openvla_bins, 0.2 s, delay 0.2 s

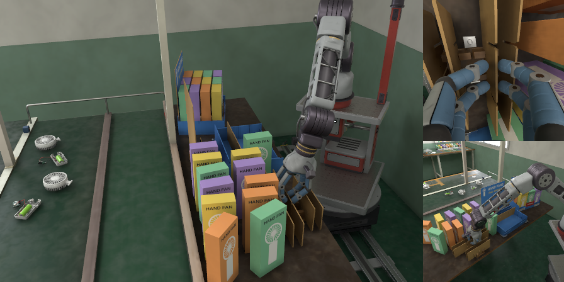R 231 165 1264, -25 88 41, -95 -15 -26, 12, tips 18 -14 146, 18 14 147, -18 14 147, -18 -14 147. Base. Camera 834, -4 -88 -47

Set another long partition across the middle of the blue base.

128 128 128 128 128 128 0 128 130 128 128 126 128 128 125 128 128 130 128 128 128 128
